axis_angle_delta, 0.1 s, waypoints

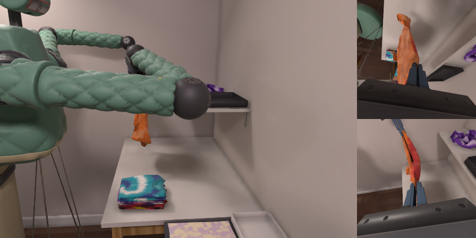R 509 283 1306, 15 77 -61, 99 -9 13, 4. L 510 565 1309, 32 -43 -85, 95 15 28, 3. Base. Camera 442 -1033 1472, 19 94 -27, 98 -19 2

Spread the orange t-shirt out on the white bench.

right position: 0.0 -0.1 0.0; rotation: 0.84 0.53 -0.11 0.6; gripper: 0.6
left position: 0.0 0.0 0.0; rotation: -0.13 0.11 0.99 0.2; gripper: 0.0
base: 0.0 -0.1 0.0
